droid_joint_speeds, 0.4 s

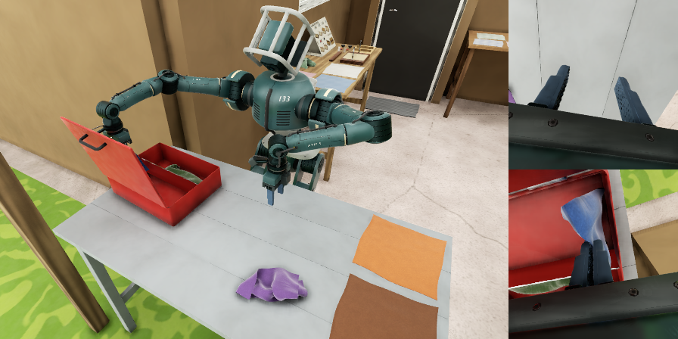R joints 111 44 -120 52 111 -87 5, 575 -431 152, 0 0 -100, -2 -100 0, 3. L joints 117 47 -116 111 105 -78 -31, 425 201 123, 0 -1 -100, -100 -1 0, 60. Torso joints 359. Base. Camera 1111 579 833, -66 -45 -60, -55 84 -2

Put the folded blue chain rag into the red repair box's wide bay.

[-0.09, 0.02, 0.02, 0.00, -0.02, 0.08, -0.01, 1.00, 0.00, 0.00, 0.00, 0.00, 0.00, 0.00, 0.00, 0.45, 0.001, 0.000, 0.000, 0.000]
